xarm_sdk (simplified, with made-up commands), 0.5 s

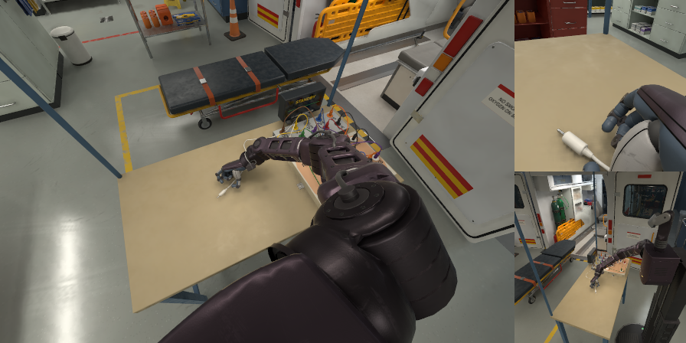R 463 -207 875, -26 52 -81, 89 45 0, 21, tips 14 16 91, 14 62 92, 5 37 62, -8 33 56, -18 33 49. Base. Head -40 57. Camera 105 -48 1552, 41 -35 -84, -65 -76 0
arm.set_servo_cartesian([463.2, -206.6, 874.6, 179.9, -35.7, 116.7])
arm.set_gripper_position(221)
arm.move_thumb(13.5, 16.0, 90.5)
arm.move_index(13.8, 62.4, 91.6)
arm.move_middle(5.1, 36.7, 62.3)
arm.move_ring(-8.5, 33.5, 56.0)
arm.move_little(-17.5, 33.0, 49.5)
base.move(0.0, 0.0, 0.0)
head.move(-40.4, 57.0)

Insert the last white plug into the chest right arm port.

arm.set_servo_cartesian([462.0, -192.1, 861.3, 180.3, -35.8, 114.3])
arm.set_gripper_position(148)
arm.move_thumb(14.6, 21.0, 90.5)
arm.move_index(14.8, 57.4, 91.6)
arm.move_middle(5.1, 36.7, 62.2)
arm.move_ring(-8.5, 33.4, 55.9)
arm.move_little(-17.3, 33.0, 49.6)
base.move(0.0, -0.2, 0.0)
